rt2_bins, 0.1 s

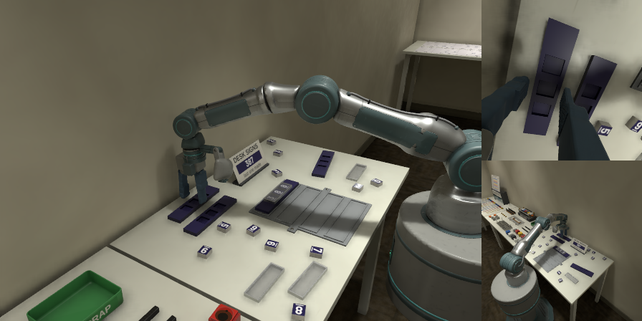R 705 273 32, -11 -1 -99, -99 -12 11, 56. Base. Camera -32 1035 678, 54 -72 -44, -80 -60 -1

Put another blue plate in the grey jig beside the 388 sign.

0 128 128 125 128 128 128 97 128 128 128
